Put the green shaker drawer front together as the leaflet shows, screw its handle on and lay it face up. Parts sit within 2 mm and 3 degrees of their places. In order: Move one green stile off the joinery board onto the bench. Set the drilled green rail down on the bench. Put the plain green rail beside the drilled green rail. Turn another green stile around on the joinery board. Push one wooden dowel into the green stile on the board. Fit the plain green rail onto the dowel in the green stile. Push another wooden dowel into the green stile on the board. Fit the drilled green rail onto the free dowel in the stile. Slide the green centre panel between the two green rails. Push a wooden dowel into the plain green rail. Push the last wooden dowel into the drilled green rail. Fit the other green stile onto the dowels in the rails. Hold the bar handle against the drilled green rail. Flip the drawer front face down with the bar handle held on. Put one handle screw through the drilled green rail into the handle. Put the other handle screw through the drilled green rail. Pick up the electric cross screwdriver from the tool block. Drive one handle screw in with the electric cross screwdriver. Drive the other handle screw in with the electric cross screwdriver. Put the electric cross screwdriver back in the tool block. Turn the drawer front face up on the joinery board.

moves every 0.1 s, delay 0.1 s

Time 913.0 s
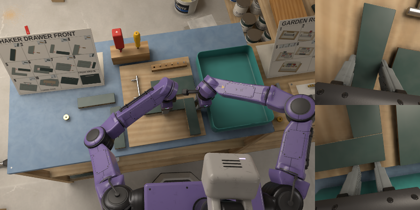C570 R549796356491600500485499599030e618704317 L509796353497600499485500599049e444749302

hold
R501500500 L500500500500500499500
R500500500499500502500
R497500500499499504500 L498500499
R495499500498499505500 L497501498501500499511
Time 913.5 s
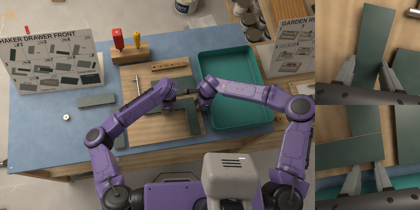C570 R549796357489599499485499599030e619705317 L509796353497600499485500599049e444749302

R496499500
R498499500499499502500
hold
hold
hold
L500498500
